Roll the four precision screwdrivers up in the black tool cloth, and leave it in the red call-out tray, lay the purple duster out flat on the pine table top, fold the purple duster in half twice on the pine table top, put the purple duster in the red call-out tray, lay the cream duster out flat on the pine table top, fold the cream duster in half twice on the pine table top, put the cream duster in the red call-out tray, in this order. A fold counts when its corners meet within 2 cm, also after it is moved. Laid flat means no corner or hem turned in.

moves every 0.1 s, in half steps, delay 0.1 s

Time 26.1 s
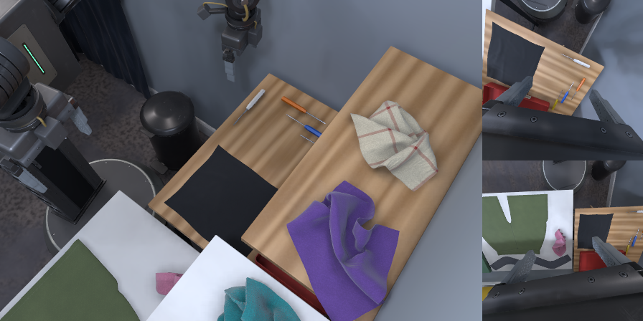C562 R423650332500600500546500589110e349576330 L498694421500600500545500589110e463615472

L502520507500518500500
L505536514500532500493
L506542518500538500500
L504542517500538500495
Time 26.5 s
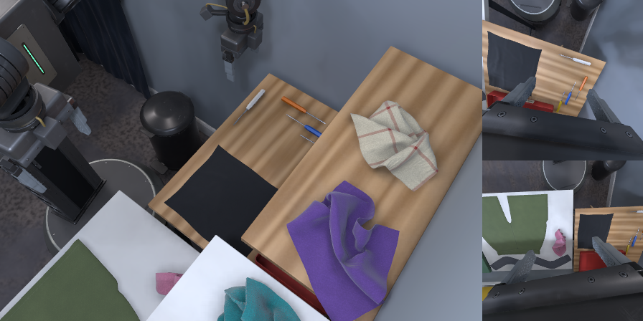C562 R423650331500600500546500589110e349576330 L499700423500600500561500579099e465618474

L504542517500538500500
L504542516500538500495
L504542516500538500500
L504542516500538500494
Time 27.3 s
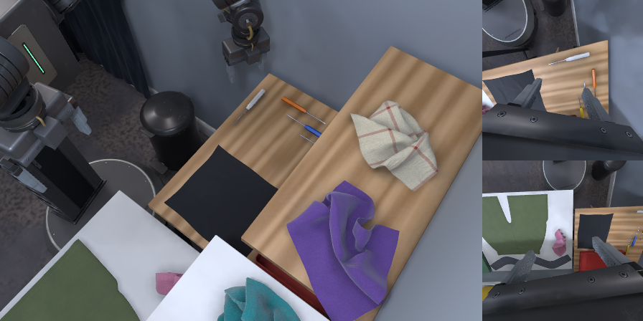C562 R423650332500600500546500589110e349576330 L501718430500600500593500537078e469628479

L504540516500538500500e508528517
L504542517500538498495e507526512
L504542517500538498500e509532515
L504542516500538500495e509536515
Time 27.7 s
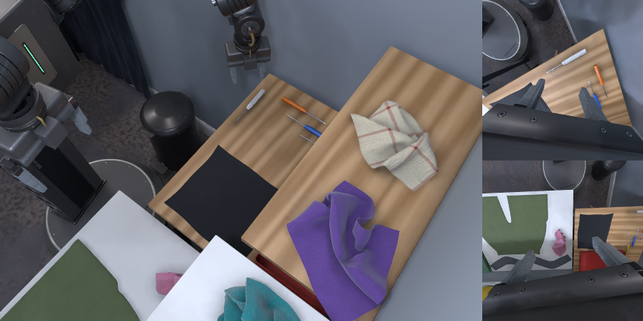C562 R423650332500600500546500589110e349576330 L501726434500600500599500510067e471635482

L506542516500538500500e507532514
L506542516500538500494e507532512
L504542516500538500500e507532512
L504542516500538500495e507536514
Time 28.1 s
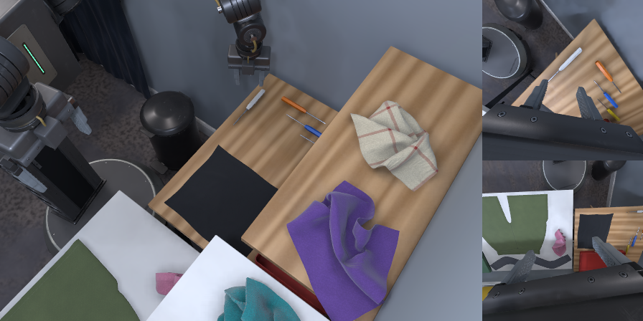C562 R423650332500600500546500589110e349575330 L503735437500600500599500483056e473641485

L504542516500538500500e504536516
L504542517500536500494e505538514
L504542516500536500500
L504542517500538500495
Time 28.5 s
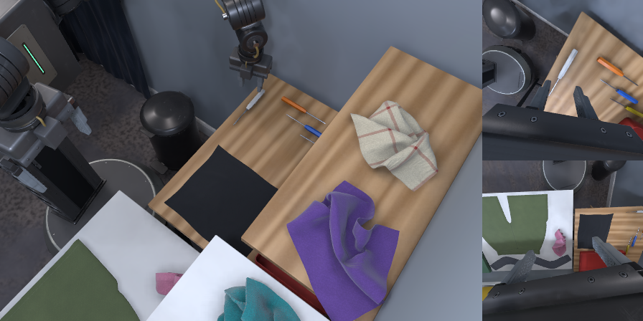C562 R423650332500600500546500589110e349575330 L504744440500600500591500458045e474649487

L504542516498538500500e501528511
L503536513499534498500e501532513
L502522509500520498500e500520508
Le501508502
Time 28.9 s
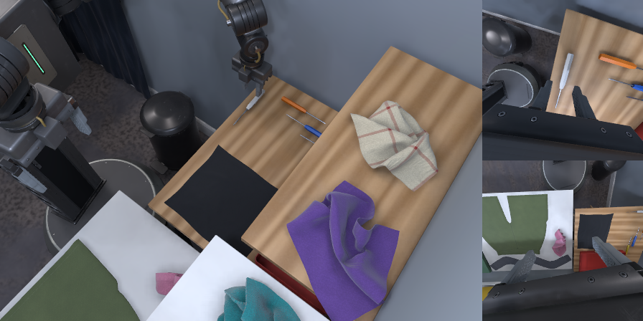C562 R423650332500600500546500589110e349576330 L504751443500600500579500439040e474654489

hold
hold
L500520498500500500497
L503540497500500502496
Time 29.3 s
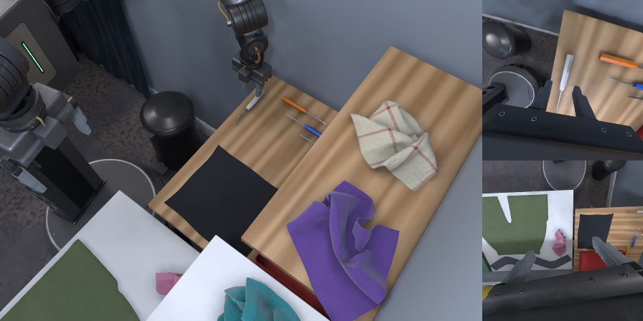C562 R423650331500600500546500589110e349575330 L504752443501600500579499438038e475655488

L505550495
L505544495
L503534497
L500526498
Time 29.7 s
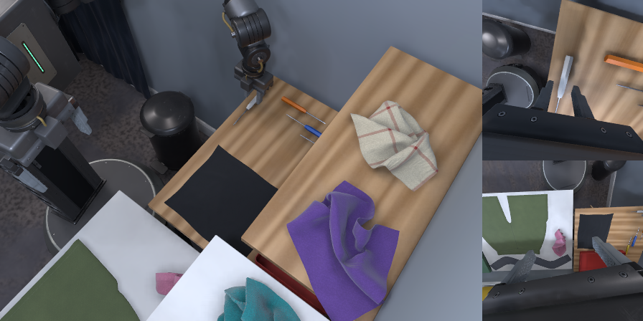C562 R423650332500600500546500589110e349575330 L505762442499600500579500438036e476661486

L500518500
L500516500
hold
hold
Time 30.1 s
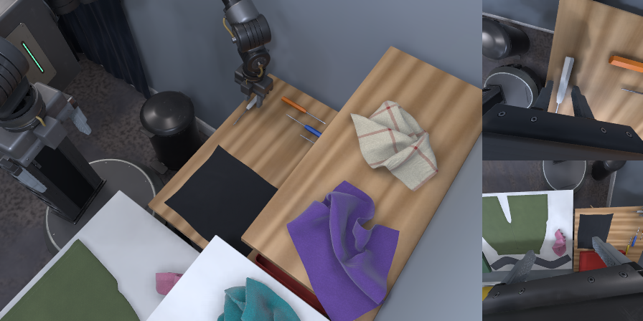C562 R423650332500600500546500589110e349575330 L505765442500600500579500438036e476663485

hold
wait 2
L500502500500500500497
L500506500500500500493
L500506500
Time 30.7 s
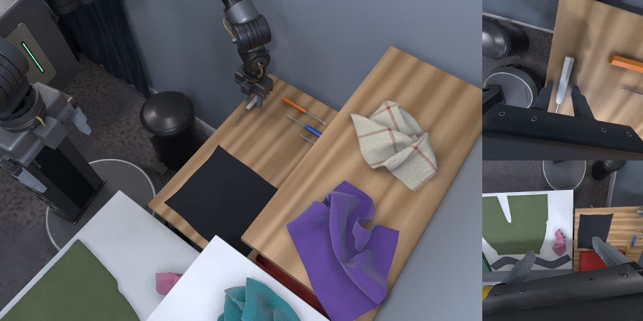C562 R423650332500600500546500589110e349575330 L505765442500600500579500438036e476663485

L500506500500500498490
L500506500
L500506502
hold
